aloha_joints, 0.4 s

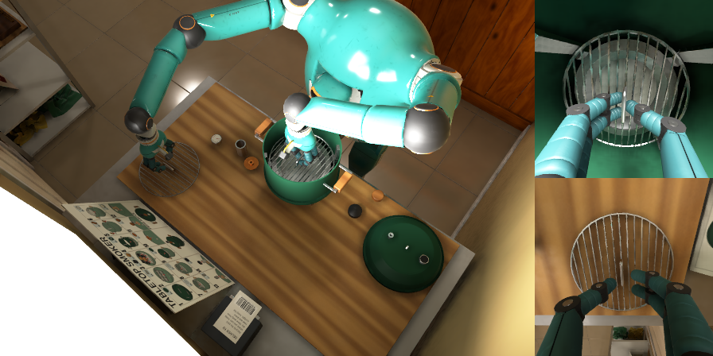R joints 94 54 -84 60 100 -82 18, 602 -294 936, 0 0 -100, 99 12 0, 20, tips 0 -19 146, 12 18 147, -12 18 146. L joints 135 49 -106 119 -60 66 -3, 341 55 1034, -1 5 -100, 7 -100 -5, 0, tips 0 10 144, 12 -7 146, -12 -7 146. Torso joints 474. Base. Camera 767 418 2087, -27 -33 -90, -69 72 -6
[2.354, 0.848, -1.843, 2.068, -1.049, 1.148, -0.048, 0.00, 0.000, 0.010, 0.144, 0.012, -0.007, 0.146, -0.012, -0.007, 0.146, 1.644, 0.939, -1.473, 1.042, 1.746, -1.435, 0.315, 0.16, 0.000, -0.019, 0.146, 0.012, 0.018, 0.147, -0.012, 0.018, 0.146, 0.474, 0.000, 0.000, 0.000]

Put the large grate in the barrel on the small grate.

[2.357, 0.850, -1.840, 2.067, -1.045, 1.152, -0.050, 0.16, 0.000, 0.019, 0.145, 0.012, -0.018, 0.147, -0.012, -0.018, 0.147, 1.645, 0.940, -1.473, 1.042, 1.746, -1.435, 0.315, 0.16, 0.000, -0.018, 0.145, 0.012, 0.018, 0.147, -0.012, 0.018, 0.146, 0.474, 0.000, 0.000, 0.000]
